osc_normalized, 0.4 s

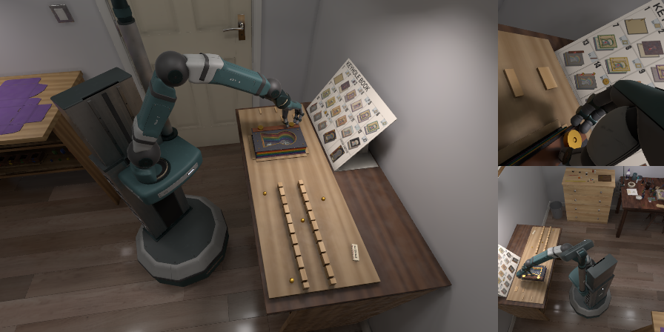R 365 540 86, 14 -4 -99, 33 94 1, 31, tips 16 24 124, 24 70 126, 7 70 125. Base. Camera 755 -225 811, -41 48 -77, 78 63 -2

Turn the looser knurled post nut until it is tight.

[0.000, 0.000, 0.000, 0.000, 0.000, 0.000, 0.87, -0.002, 0.058, 0.004, 0.000, -0.066, 0.001, -0.005, -0.053, 0.001, 0.000, 0.000, 0.000]
